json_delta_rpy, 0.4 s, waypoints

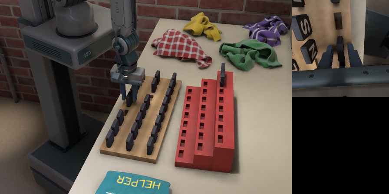R 372 -80 51, 0 0 -100, -94 -35 0, 30. Base. Camera 1021 -840 821, -48 63 -61, 81 59 -3

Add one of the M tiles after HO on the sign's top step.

{"arm": {"position": {"x": -0.2, "y": 0.2, "z": -5.6}, "rotation": {"roll": 0.0, "pitch": -0.1, "yaw": 0.1}}, "base": {"forward": -0.1, "left": 0.0, "turn_left": 0.0}}
